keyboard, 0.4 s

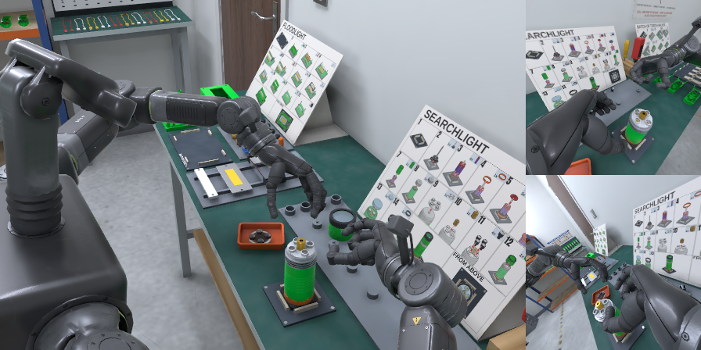R 122 554 677, -78 38 49, 52 -3 85, 21, tips 16 20 107, 17 70 108, 6 43 75, -10 40 66, -22 40 59. L 58 573 790, 1 79 -62, -100 0 -2, 63, tips 15 -9 125, 21 -85 125, 4 -87 125, -12 -89 122, -27 -91 109. Base. Camera 1533, 0 53 85, 100 0 0

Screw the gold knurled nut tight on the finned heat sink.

R> a5 r17 w4 k6 q4 l14 x4 thumb 0 -2 0 index 0 -2 0 middle 0 1 0 ring 0 0 1 little 1 0 2 L> d3 f11 k15 l1 z5 thumb 0 4 0 index 0 -3 0 middle 0 -1 0
